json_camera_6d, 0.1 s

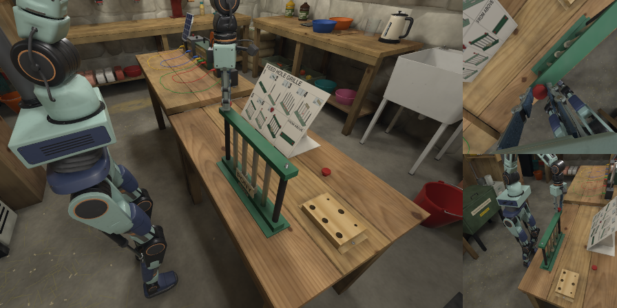R -16 -177 715, 1 76 65, -5 65 -76, 34. Base. Camera 621, -1 -76 -65
{"arm": {"position": [-0.016, -0.177, 0.715], "rotation": [0.999, 0.029, -0.046, -0.054, 0.648, -0.760], "gripper": 0.034}, "base": [0.000, 0.000, 0.000]}

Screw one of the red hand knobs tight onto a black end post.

{"arm": {"position": [-0.016, -0.177, 0.715], "rotation": [0.882, 0.302, -0.361, -0.471, 0.576, -0.668], "gripper": 0.000}, "base": [0.000, 0.000, 0.000]}
